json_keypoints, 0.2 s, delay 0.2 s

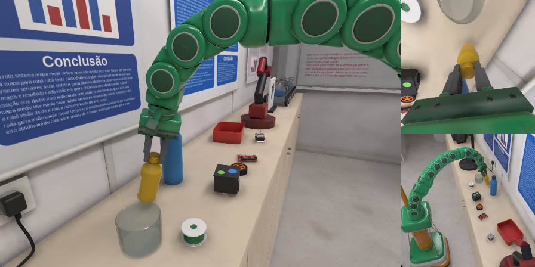R 810 211 165, 29 -2 -96, 80 55 23, 29. Camera 464 627 404, 43 -85 -32, -90 -45 -1
{"arm": {"points": [775.6, 213.6, 280.1, 791.0, 197.9, 159.7, 829.9, 224.5, 170.9]}}

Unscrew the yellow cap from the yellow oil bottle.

{"arm": {"points": [774.0, 200.0, 282.4, 779.9, 194.5, 162.3, 800.1, 194.9, 165.0]}}
